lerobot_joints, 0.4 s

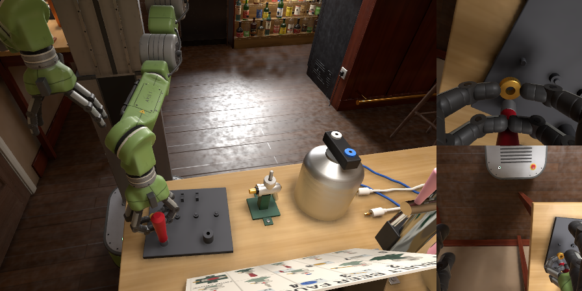R joints -31 -59 95 81 108 161 50, 314 -57 254, 0 0 -100, 0 100 0, 126, tips 18 -74 147, 18 74 147, -18 74 147, -18 -74 147. L joints -14 -18 63 43 25 -97 -25, 496 111 48, 13 5 -99, -35 94 0, 18, tips 18 17 131, 18 -16 130, -18 -8 128, -18 6 128. Torso joints 833. Base. Camera 888 189 644, -73 15 -67, 20 98 0
{"right_j1.pos": -31.3, "right_j2.pos": -59.1, "right_j3.pos": 95.3, "right_j4.pos": 81.0, "right_j5.pos": 108.4, "right_j6.pos": 161.1, "right_j7.pos": 49.7, "right_grip.pos": 100, "right_thumb_x.pos": 18.4, "right_thumb_y.pos": -73.8, "right_thumb_z.pos": 146.7, "right_index_x.pos": 18.4, "right_index_y.pos": 73.6, "right_index_z.pos": 146.7, "right_middle_x.pos": -18.4, "right_middle_y.pos": 73.6, "right_middle_z.pos": 146.7, "right_ring_x.pos": -18.4, "right_ring_y.pos": -73.6, "right_ring_z.pos": 146.7, "left_j1.pos": -14.3, "left_j2.pos": -18.4, "left_j3.pos": 62.8, "left_j4.pos": 43.5, "left_j5.pos": 25.1, "left_j6.pos": -97.4, "left_j7.pos": -24.8, "left_grip.pos": 14, "left_thumb_x.pos": 18.2, "left_thumb_y.pos": 17.3, "left_thumb_z.pos": 130.6, "left_index_x.pos": 18.4, "left_index_y.pos": -16.3, "left_index_z.pos": 130.5, "left_middle_x.pos": -18.4, "left_middle_y.pos": -8.5, "left_middle_z.pos": 128.0, "left_ring_x.pos": -18.4, "left_ring_y.pos": 6.4, "left_ring_z.pos": 127.9, "t1.pos": 832.7, "forward.pos": 0.0, "left.pos": 0.0, "turn_left.pos": 0.0}

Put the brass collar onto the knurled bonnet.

{"right_j1.pos": -31.3, "right_j2.pos": -59.2, "right_j3.pos": 95.3, "right_j4.pos": 81.1, "right_j5.pos": 108.4, "right_j6.pos": 161.1, "right_j7.pos": 49.7, "right_grip.pos": 100, "right_thumb_x.pos": 18.4, "right_thumb_y.pos": -73.8, "right_thumb_z.pos": 146.7, "right_index_x.pos": 18.4, "right_index_y.pos": 73.6, "right_index_z.pos": 146.7, "right_middle_x.pos": -18.4, "right_middle_y.pos": 73.6, "right_middle_z.pos": 146.7, "right_ring_x.pos": -18.4, "right_ring_y.pos": -73.6, "right_ring_z.pos": 146.7, "left_j1.pos": -14.9, "left_j2.pos": -20.3, "left_j3.pos": 65.0, "left_j4.pos": 43.8, "left_j5.pos": 25.8, "left_j6.pos": -98.9, "left_j7.pos": -18.1, "left_grip.pos": 2, "left_thumb_x.pos": 18.2, "left_thumb_y.pos": 12.7, "left_thumb_z.pos": 128.2, "left_index_x.pos": 18.4, "left_index_y.pos": -9.4, "left_index_z.pos": 127.7, "left_middle_x.pos": -18.4, "left_middle_y.pos": -7.6, "left_middle_z.pos": 127.9, "left_ring_x.pos": -18.4, "left_ring_y.pos": 5.9, "left_ring_z.pos": 127.8, "t1.pos": 832.7, "forward.pos": -0.2, "left.pos": 0.0, "turn_left.pos": 0.0}
